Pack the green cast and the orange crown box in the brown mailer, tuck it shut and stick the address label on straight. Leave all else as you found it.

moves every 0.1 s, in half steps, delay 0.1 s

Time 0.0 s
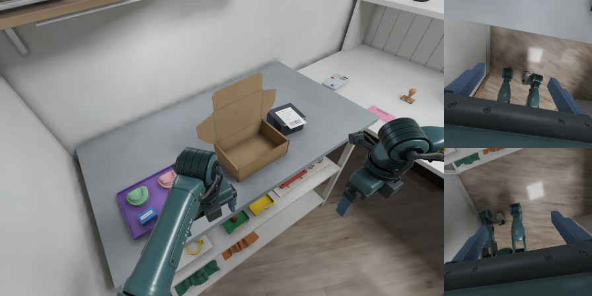C548 R576638322500600499587501549110e648595312 L484638314500600500587500548110e465596241

hold
R500496500 L500496500
R500488500e500488500 L500488500e500488500
R500474500e500474500 L500474500e500474500
R500462500e500462500 L500462500e500462500
R500454500e498458499 L500454500e502458501
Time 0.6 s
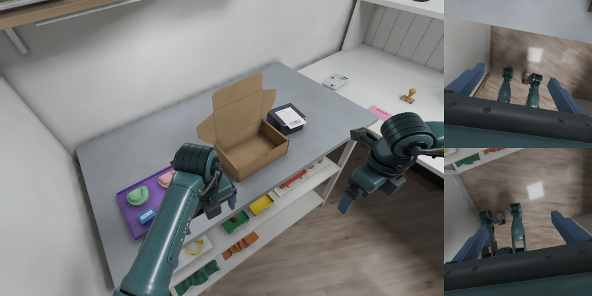C548 R576633322500600499587501549110e648590312 L484633314499600500587500548110e465591241

R500450500e498456499 L500450500e502456501
R500450500e498456499 L500450500e502456501
R500456500e500458500 L500454500e502456501
R500462500e500458500 L500460500e500458500
R500462500e500458500 L500462500e500460500
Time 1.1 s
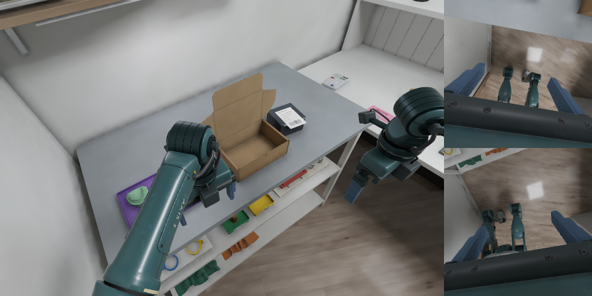C548 R576620322500600499587501549110e648579312 L484620314499600500587500548110e466579241

R500458500e500458500 L500460500e500460500
R500460500e500460500 L500460500e500460500
R500460500e500460500 L500460500e500460500
R500462500e500460500 L500462500e500460500
R500462500e500460500 L500462500e500460500
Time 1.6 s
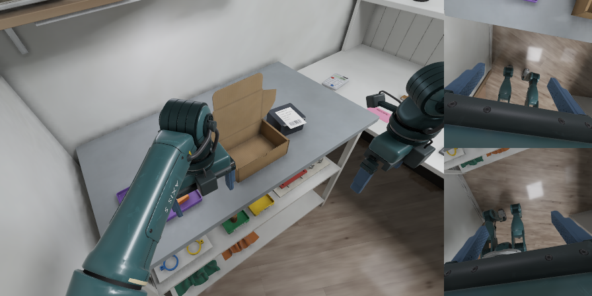C548 R576609322500600499587501549110e648568312 L484609314499600500587500548110e466569241

R500460500e500460500 L500460500e500460500
R500458500e500460500 L500458500e500460500
R500460500e500460500 L500460500e500460500
R500460500e500460500 L500462500e500460500
R500464500e501462502 L500466500e498462499
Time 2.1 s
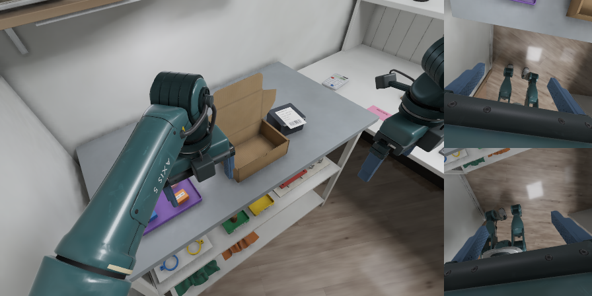C548 R576599322500600499587501549110e648558312 L484599314499600500587500548110e466558241

R500474500e501464502 L500474500e496464499
R500488500e501478502 L500486500e496478499
hold
hold
hold
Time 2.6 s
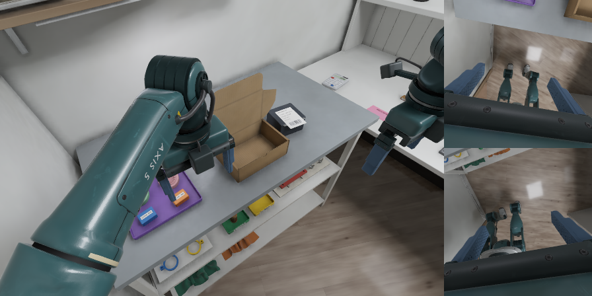C548 R576596322500600499587501549110e648553312 L484596314500600500587500549110e465553241

hold
hold
B502498500
B506494501
B512489502
B519483503
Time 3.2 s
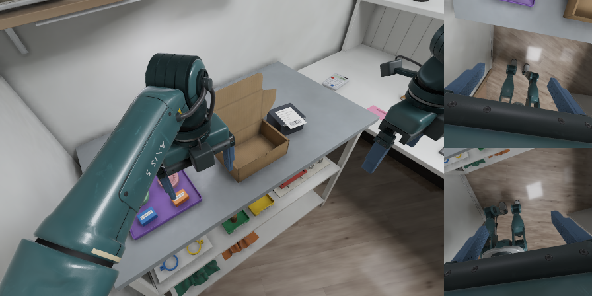C548 R576595325500600500587501549110e649553316 L485596316500600501587500549110e466553244

B525478504
B529473505
B533470506
B536467506
B539465507
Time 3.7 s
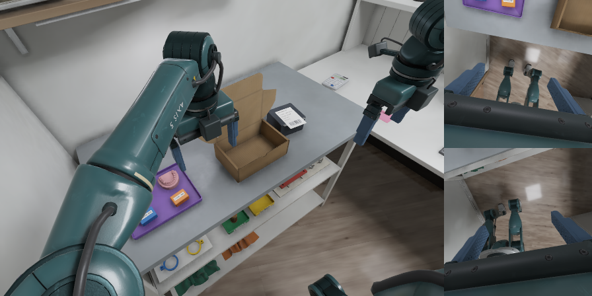C548 R579595345500600500586501551110e652553338 L488596335499600501586500550110e470553263

B541463507
B542463507
B541463506
B540464507
B538466506
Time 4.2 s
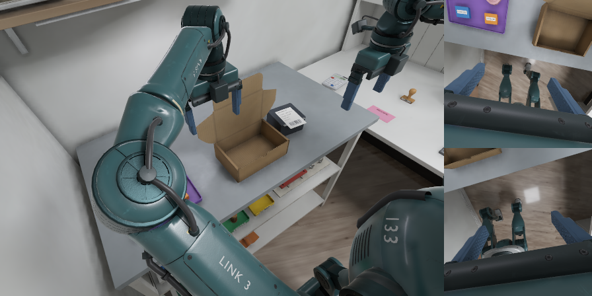C548 R582596374500600499585501553110e655553368 L491596362499600500585500552110e475553288

B535468506
B531472505
B527476505
B522481504
B516485503
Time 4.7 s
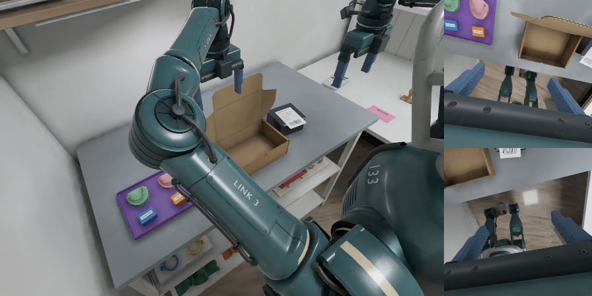C548 R584596395500600499584501554110e656553390 L493596381499600500584500554110e478553307

B510490501
hold
hold
hold
hold
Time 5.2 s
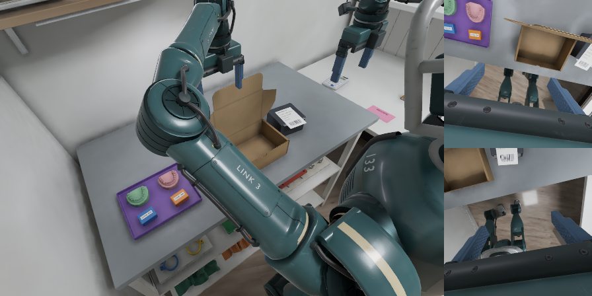C548 R584595398500600499584501555110e657553394 L493596384499600500584500554110e479553310

hold
hold
R499500498498500501500
R492502491494504505500
R485506487489506507500
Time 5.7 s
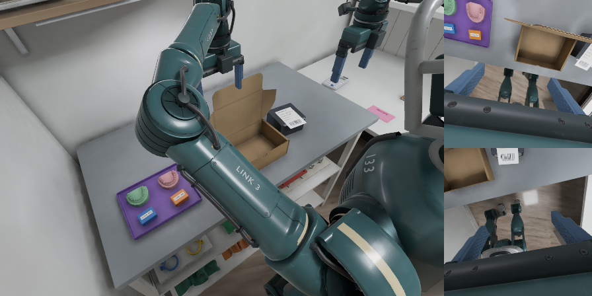C548 R583596398498600498584503554110e657553394 L493596384499600500584500554110e479553310

R479508479484510512500
R471506472476516516500
R463504464470520518500e502512507
R454500457463524520500e502514509
R449494454456530522500e505518510
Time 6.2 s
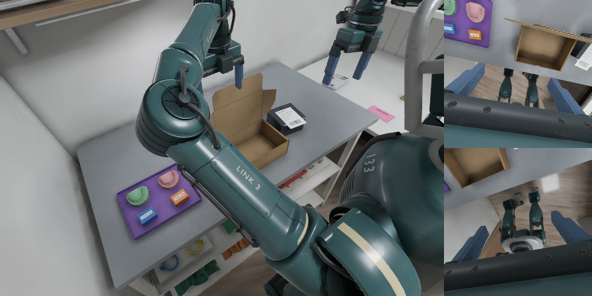C548 R575597390482596476589526537110e657556396 L493596384499600500584500554110e479553310

R443486452447536524500e507524512
R438474454439542523500e509528513
R432460461430548523500e509530513
R429444472423554521500
R430432490414558516500
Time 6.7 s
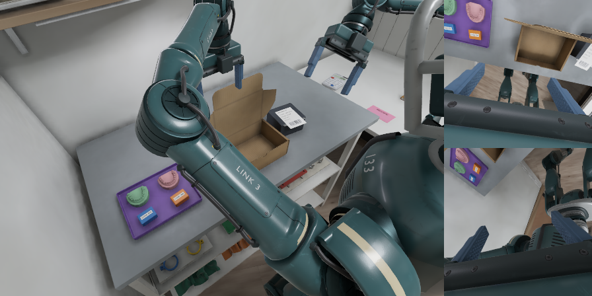C548 R559589379449565443585548479110e659563399 L493596384499600500584500554110e479553310

R431424513405562511500
R435422541398564507500
R439422572390566505500
R447430601383568501500
R459446630377566499500
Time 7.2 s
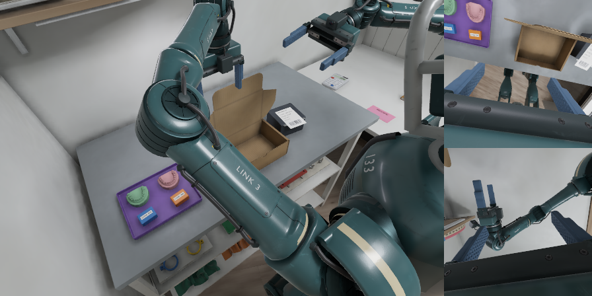C548 R542569392413507451549495413110e662573402 L493596384499600500584500554110e479553310

R472464650375564498500e513532504
R484490660376562496500
R498518662376560494500
R511550658376558494500
R525578647377558492500
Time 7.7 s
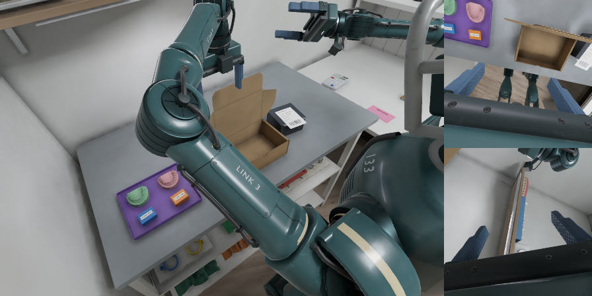C548 R540571436402491518503405468110e664581404 L493596384499600500584500554110e479553310

R537602628379556491500e505530504
R544608603388552490500e505532504
R551608580400550487500e501528504
R554594558415544483500e499522504
R555578539426540482500e497514503
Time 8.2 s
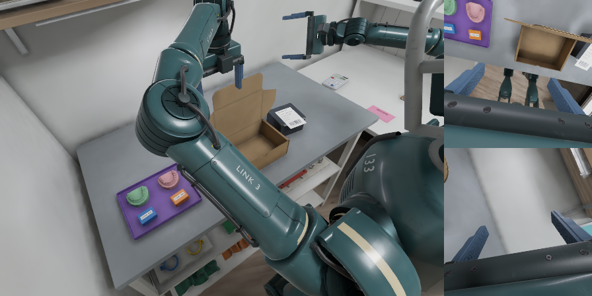C548 R552598458420535549498417556110e665588405 L493596384499600500584500554110e479553310

R554566522434534482500e494514505
R554554508439530480500e492514506
R552548495444524479500e492514506
R549542481447518482500e493510504
R546536472449514483500e495508503
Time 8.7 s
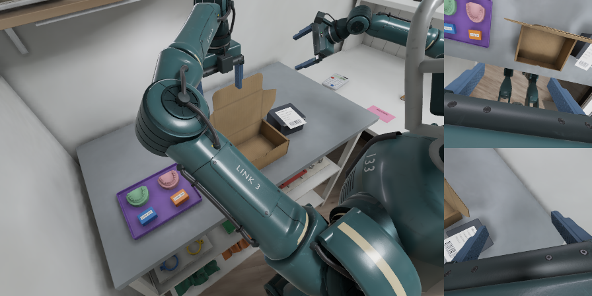C548 R565610458438568539504453588110e663591406 L493596384499600500584500554110e479553310

R546528466451512483500e494514505
R541520462455508484500e492514506
R539518460458504485500e495510503
R537514459463502485500e495510503
R532504462469500486500e495510503
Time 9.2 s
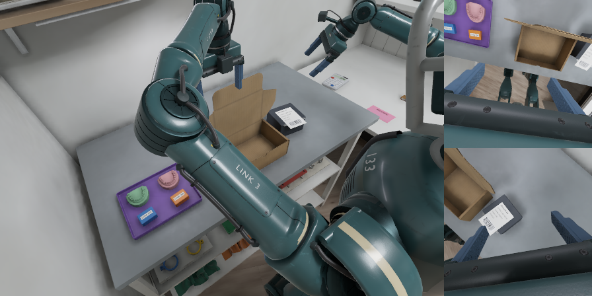C548 R576615448450586512507490599110e662594406 L493596384499600500584500554110e479553310

R527500464472498489500
R526502468476498491500
R522500475479498494500
R518498480485498495500e497510503
R513498485489498495500e496506501
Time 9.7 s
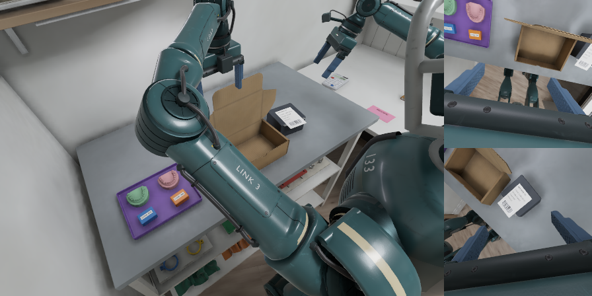C548 R582615440457590493505511599110e662596406 L493596384499600500584500554110e479553310

R507500492493498496500e498502501
R503498497496500499500e498500501
hold
hold
hold
hold
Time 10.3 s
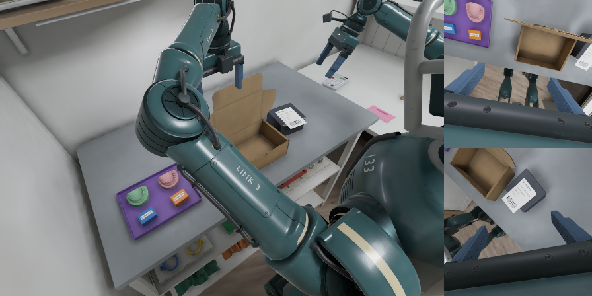C548 R583615439458590489505514599110e662596407 L493596384499600500584500554110e479553310

L502500501501500498500
L507502504504498495500
L516502511507494492500
L523502515510492486500
L530502519512490481500e493502494
L537500524515486477500e492502491
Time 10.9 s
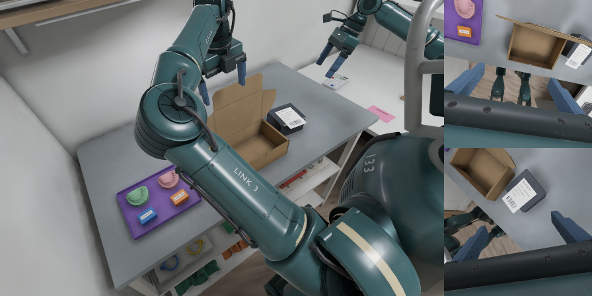C548 R583615439458590489505514599110e662596407 L499596388511599509579486559110e478554310

L544496528517482472500e492504491
L552492530517478465500e488508490
L555484533518476460500e485510487
L558474536520472454500e483510487
L562464537517468449500e484512485
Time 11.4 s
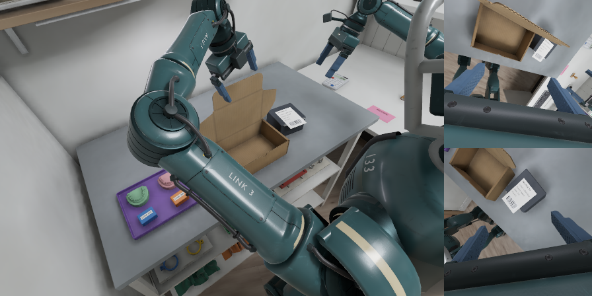C548 R583615439458590489505514599110e662596407 L511593395537589527558455568110e475556307

L560452537515464442500e484512485
L556440537513460435500e480514482
L547428537509458428500e480516482
L537418536506456423500e480518482
L523410536502454417500e479518479
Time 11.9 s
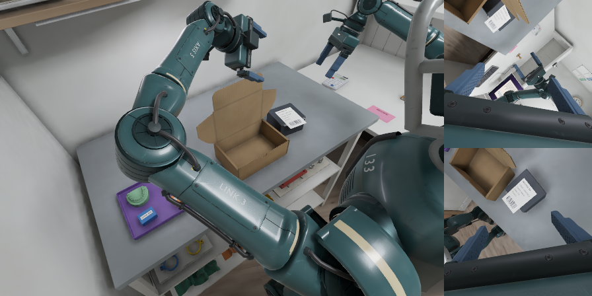C548 R583615439458590489505514599110e662596407 L525577405566553554495432573110e470560303

L505404533497454412500e480518477
L483404530494454408500
L462408528491454403500
L443414523488454400500
L423426519483456397500
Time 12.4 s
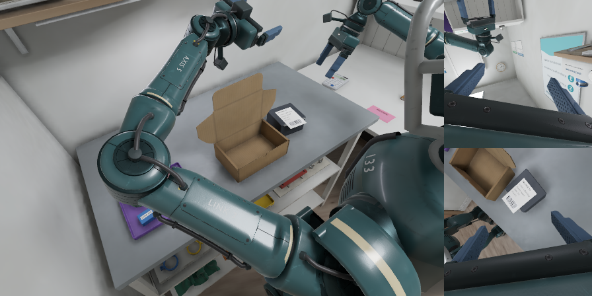C548 R583615439458590489505514599110e662596407 L519552412559502580422476558110e465565297

L409444512483456397500
L394466506481456394500
L384488499480456394500
L379512491480456394500
L382534482481456396500
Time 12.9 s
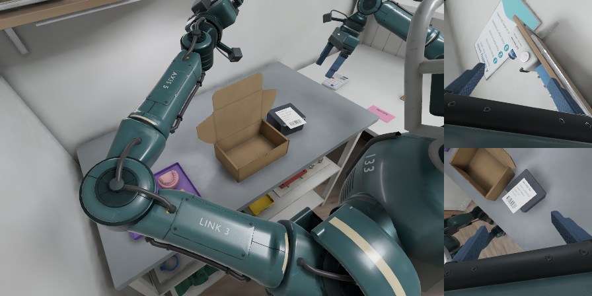C548 R583615439458590489505514599110e662596407 L492545413512482598427565521110e461569289

L385554472482456401500
L392568462481454404500
L406582451481452409500
L420592441480450415500
L429602431480450419500
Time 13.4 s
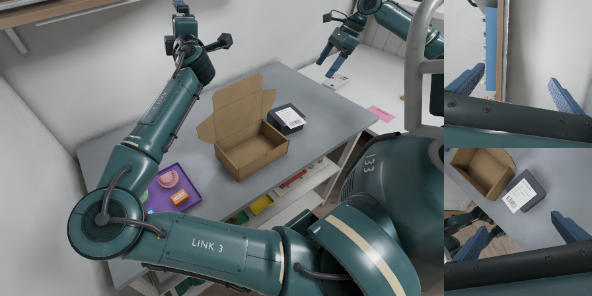C548 R583615439458590489505514599110e662596407 L465564402465511593502599489110e458575282

L436614422479448417500
L437634417479442408500
L445642417482440405500
L458638418483438409500e490544478
L472624419483440418500
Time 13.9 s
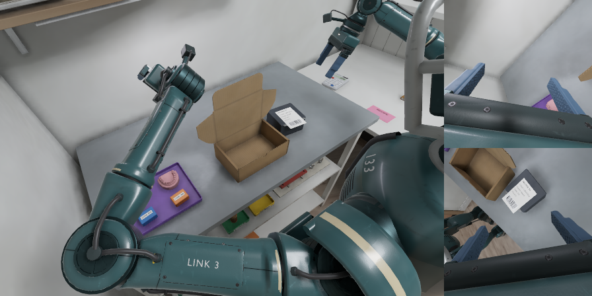C548 R583615439458590489505514599110e662596407 L450597381454561564578563497110e456583275

L486610421482442428500
L496594422483446437500
L505580426483450445500
L509564434483456453500e498524485
L511552441482462461500e499520489
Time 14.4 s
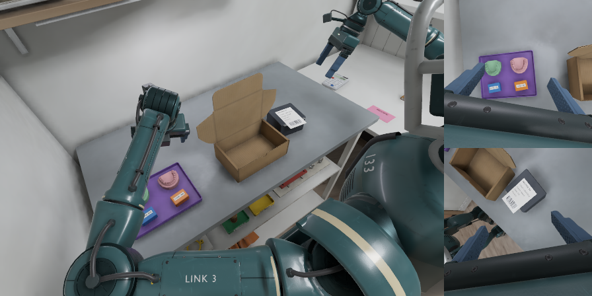C548 R583615439458590489505514599110e662596407 L449621362473590534593515533110e455590270

L513542450483468468500e499518489
L513532458485474475500
L510522467489480480500
L507514477491484487500
L504508487494490492500
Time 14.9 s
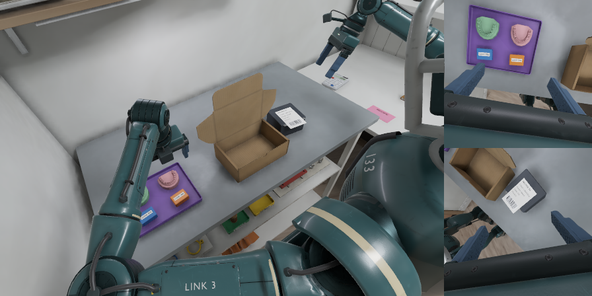C548 R583615439458590489505514599110e662596407 L452629351488598518584500554110e455593267

hold
hold
hold
L487510502500502500481
L471522506
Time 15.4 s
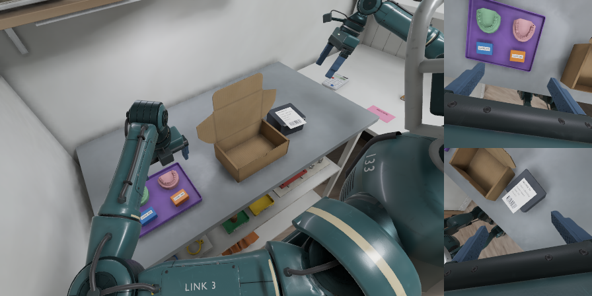C548 R583615439458590489505514599110e662596407 L451630351489598517584500554105e455593267

L447538509
L428550512
L415562512498500499500
L410566515
L408566514
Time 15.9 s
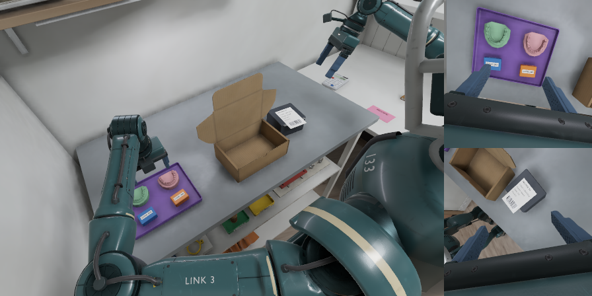C548 R583615439458590489505514599110e662596407 L433643354490598516584500554091e455597271

L408566514500502500500
L414564514498502499500
L424566517
L447564517499500502500
L466560515
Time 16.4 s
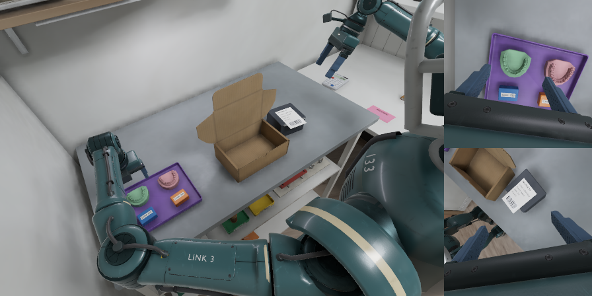C548 R583615439458590489505514599110e662596407 L413661358492599515585499553091e456604284

L482546511
L491530510
L498516506
hold
hold
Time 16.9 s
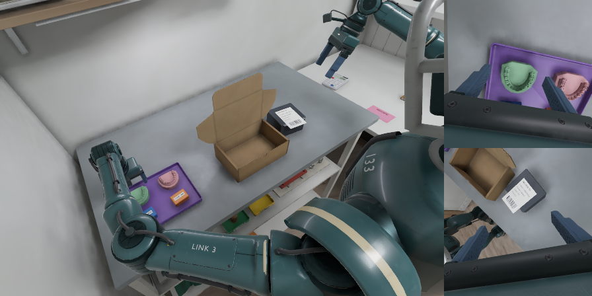C548 R583615439458590489505514599110e662596407 L411668360491598515585500553091e457607289

hold
L504506499
L506512500
L509524498
L509534498
L507538498
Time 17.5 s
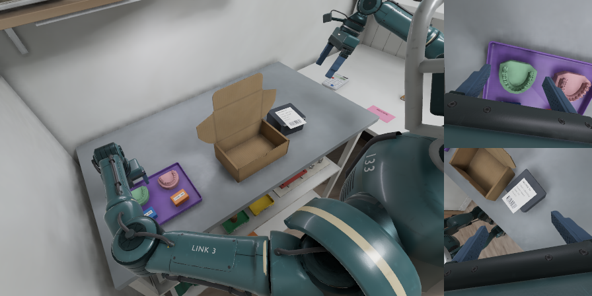C548 R583615439458590489505514599110e662596407 L412673360491598515585500553091e457609288

L502536501
L500528500e500502506
L500518500e501500504
L500508500
hold
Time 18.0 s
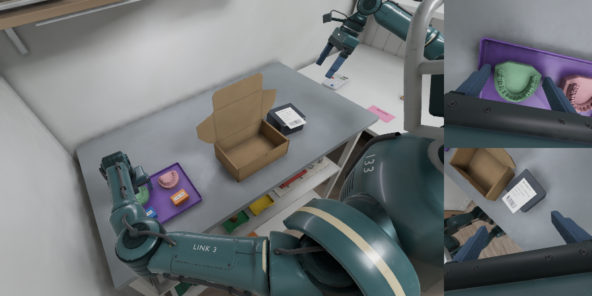C548 R583615439458590489505514599110e662596407 L413679360491598515585500553091e457610289

hold
hold
L500500500499502502473
hold
L500500500500500500500
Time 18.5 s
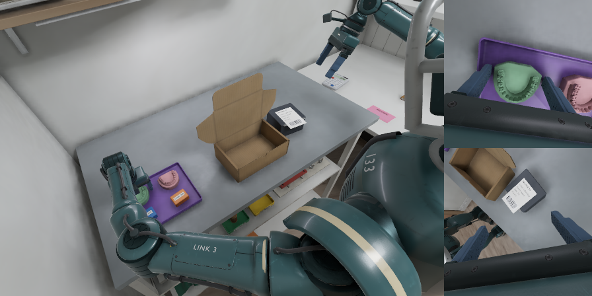C548 R583615439458590489505514599110e662596407 L413679360490598515585501552079e457610288

hold
hold
L500500500
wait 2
L500490500
L502476501
L508460502
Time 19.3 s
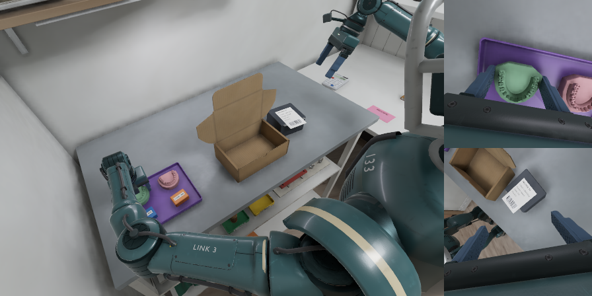C548 R583615439458590489505514599110e662596407 L413677360490598515585500553075e457610288

L518450503
L544450507
L569458512
L589468516
L600474522e497488489
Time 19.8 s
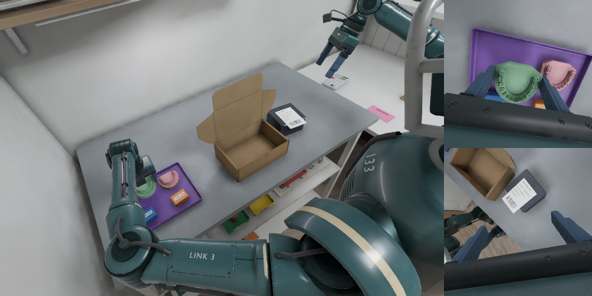C548 R583615439458590489505514599110e662596407 L426666362490598515585501553075e456606282

L606476521e498486493
L606476521499498498500
L607476519
L608474524
L604478529
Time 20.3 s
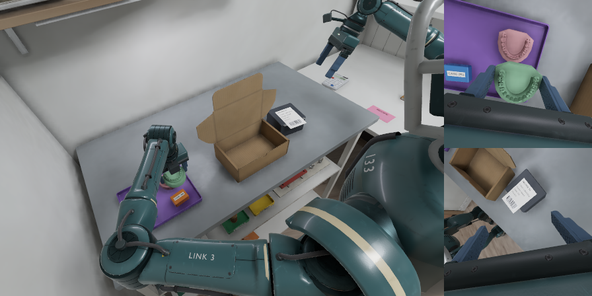C548 R583615439458590489505514599110e662596407 L454660367490598515584501554075e455603283

L600482536e507496546
L597488546e511494560
L594492557e517496570
L590496562e524500580
L587498566
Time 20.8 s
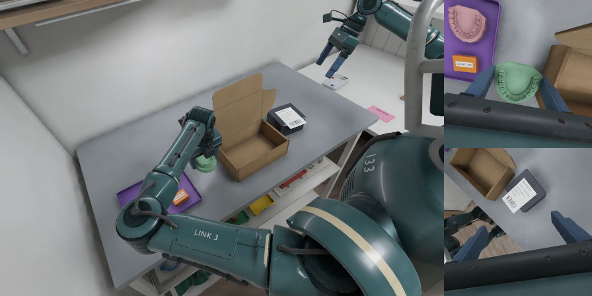C548 R583615439458590489505514599110e662596407 L479657380490598514584500554075e459603300

L589498566
L589496566
L587496566
L587496566e556496579
L586498563e559492574
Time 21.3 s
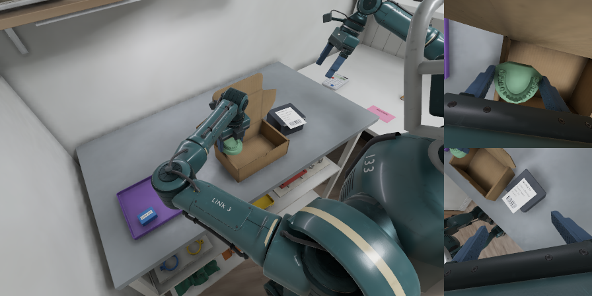C548 R583615439458590489505514599110e662596407 L502656397491599514584500554075e472603322

L584500561502498499500
L574502553
L564504544
L545504530
L530504519
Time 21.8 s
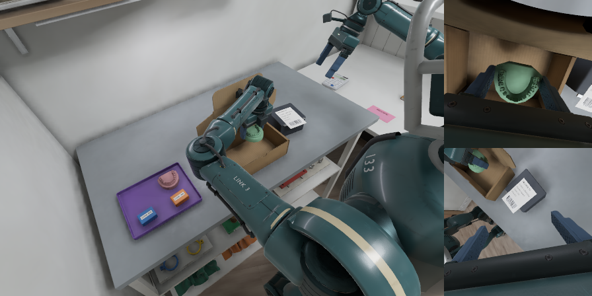C548 R583615439458590489505514599110e662596407 L521657409491599515584500554075e486604336

L514502510
hold
hold
hold
L501510498
L501526498
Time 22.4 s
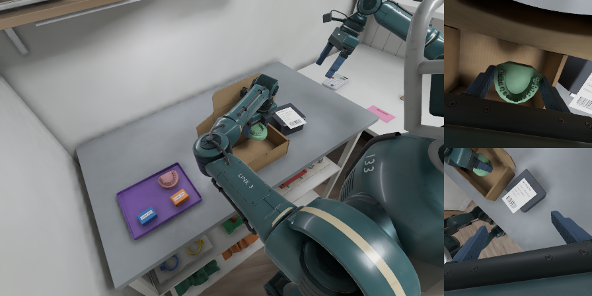C548 R583615439458590489505514599110e662596407 L522657411491598515584499554075e488604337

L502548499499502502500
L502564499
L505570497e508528500
L503564497
L501548498500500500500
